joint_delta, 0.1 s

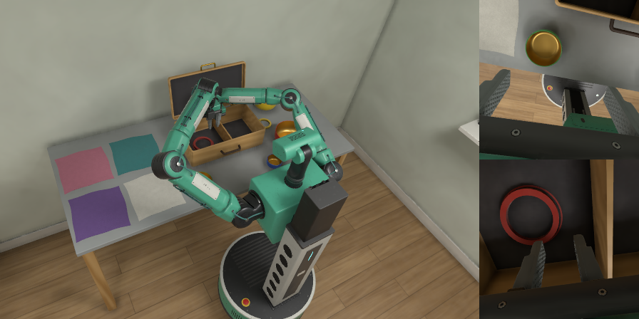R joints 121 -2 -119 64 -49 80 -125, 649 71 940, 0 1 -100, -1 -100 -1, 34. L joints 156 40 -118 98 139 -103 51, 448 227 1175, 0 0 -100, 0 -100 0, 110. Torso joints 443. Base. Camera -589 790 2293, 53 -40 -75, -50 -86 11

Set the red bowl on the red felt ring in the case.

R534537510538507519527500 L500499500500500500500500
